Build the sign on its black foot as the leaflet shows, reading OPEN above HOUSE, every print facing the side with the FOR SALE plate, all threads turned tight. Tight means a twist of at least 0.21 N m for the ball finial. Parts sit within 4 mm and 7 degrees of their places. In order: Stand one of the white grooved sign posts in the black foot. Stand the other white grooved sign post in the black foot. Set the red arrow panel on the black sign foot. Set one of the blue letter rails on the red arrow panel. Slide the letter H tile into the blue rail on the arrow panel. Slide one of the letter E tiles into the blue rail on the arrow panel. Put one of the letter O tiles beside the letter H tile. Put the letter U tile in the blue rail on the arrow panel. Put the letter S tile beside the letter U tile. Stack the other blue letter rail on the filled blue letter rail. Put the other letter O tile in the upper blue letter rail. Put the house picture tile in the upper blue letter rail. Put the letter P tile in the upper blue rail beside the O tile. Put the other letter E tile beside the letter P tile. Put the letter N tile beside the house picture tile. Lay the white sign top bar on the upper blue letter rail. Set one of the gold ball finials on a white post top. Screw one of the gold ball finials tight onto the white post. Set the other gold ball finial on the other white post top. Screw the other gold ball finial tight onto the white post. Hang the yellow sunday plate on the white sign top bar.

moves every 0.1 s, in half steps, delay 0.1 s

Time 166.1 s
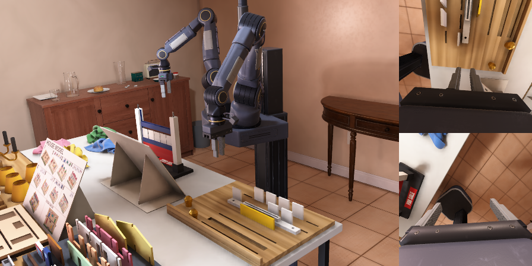C517 R451611812500600500520500598110e516509811 L516634605500600500422500438020e553517641

L575518421e520522470
L576520420e529528463
L574520424500502500500e538534462
L576518423e549540461
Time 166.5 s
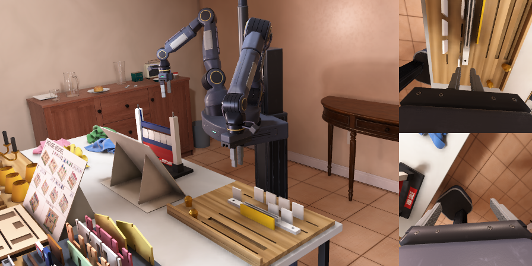C517 R451611812500600500520500598110e516509811 L532638587500600501421500438020e559523633

L576518423e556544461
L576520423e561550461
L574524424497502499500e560556464
L573528426e556562466
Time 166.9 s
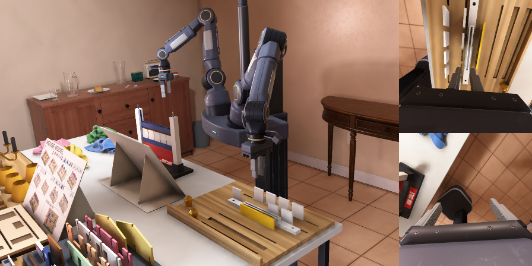C517 R451611812500600500520500598110e516509811 L548643570500600500421500439020e572534625

L573534426e551570464
L567544432
L559554439
L541558458
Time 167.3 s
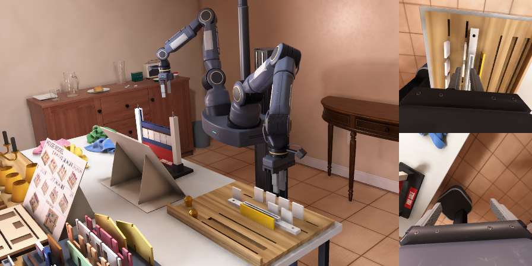C517 R451611812500600500520500598110e516509811 L563653555500600500421500439020e580549617

L524562477
L507546492
L500526500
L498510501
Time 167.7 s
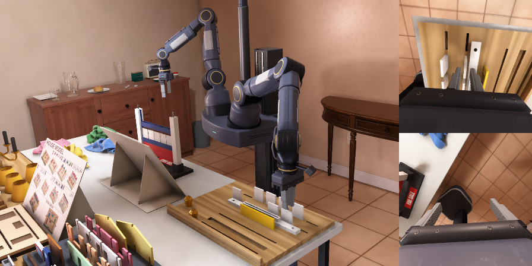C517 R451611812500600500520500598110e516509811 L566663552500600500421500439020e581558613

L501502502500500500500
hold
hold
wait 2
L498498504
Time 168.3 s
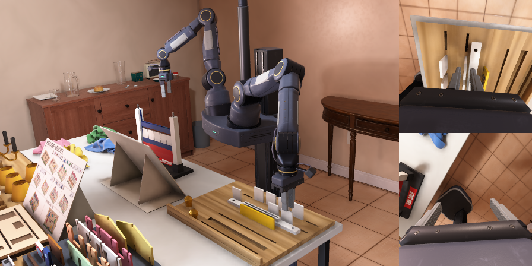C517 R451611812500600500520500598110e516509811 L566664552500600500421500439020e581558613

hold
hold
hold
L500506504
L500516504
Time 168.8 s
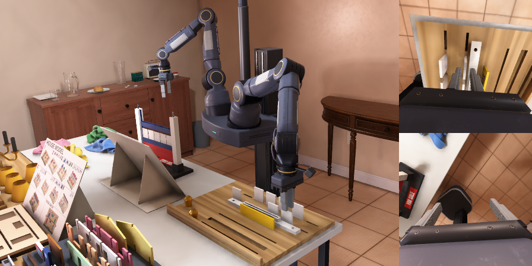C517 R451611812500600500520500598110e516509811 L566664552500600500421500439020e581559613

L500526504
L501532502
L501530502
L501522502
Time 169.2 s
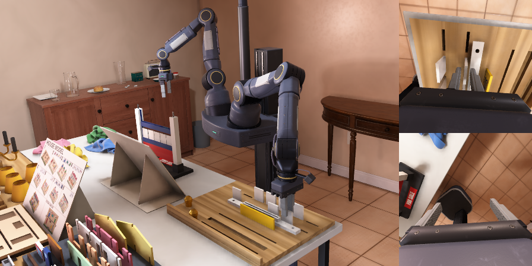C517 R451611812500600500520500598110e516509811 L566671552500600500421500439020e581563611

hold
L499502503
L499498503500500500480
hold
hold
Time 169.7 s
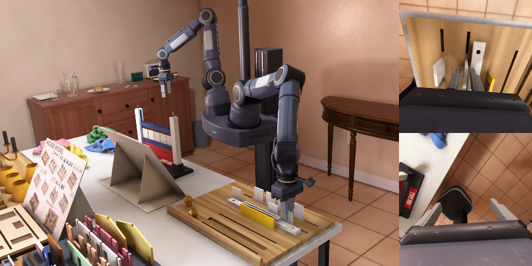C517 R451611812500600500520500598110e516509811 L566672552500600500421500439020e581564611

hold
hold
hold
hold
L501490502
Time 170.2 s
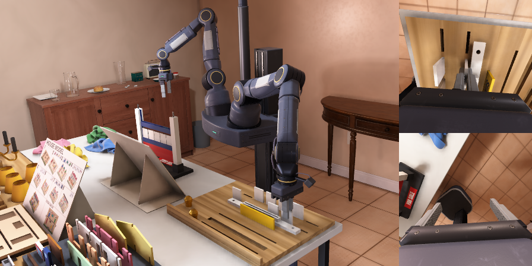C517 R451611812500600500520500598110e516509811 L566672552500600500421500439005e581564611

L501478502
L501466502
L501454502
L499436503
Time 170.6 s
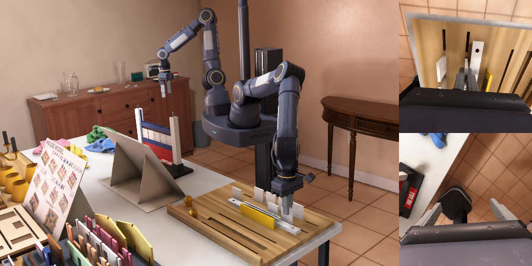C517 R451611812500600500520500598110e516509811 L566666552500600500421500439005e581559613

L497418506
L479412528
L462422551
L450436570500498500500
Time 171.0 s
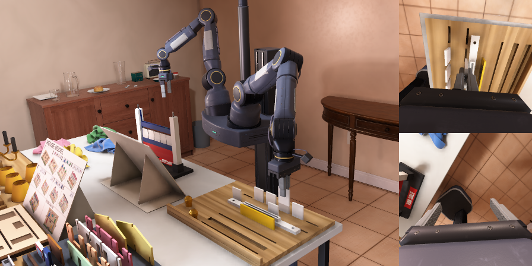C517 R451611812500600500520500598110e516509811 L562649558500600500421500439005e580545619

L442446581
L440454585
L439458583
L437460584
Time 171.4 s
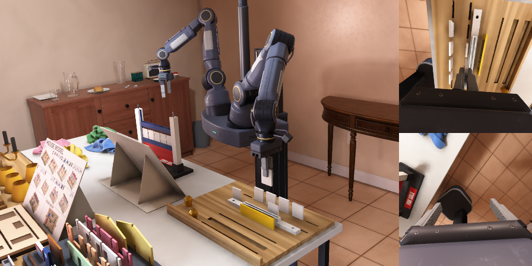C517 R451611812500600500520500598110e516509811 L549638575500600500421500438005e574529630

L436460585501498502500
L438460586
L439462583
L439462583
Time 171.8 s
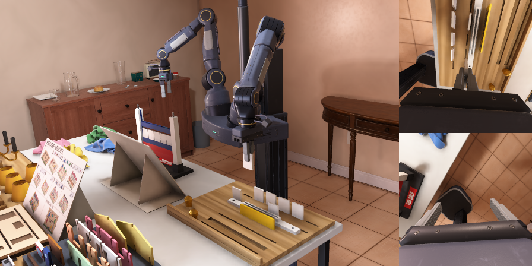C517 R451611812500600500520500598110e516509811 L535630593500600499422500438005e568518641

L436460585
L438460586502498499500
L440460585
L439462583
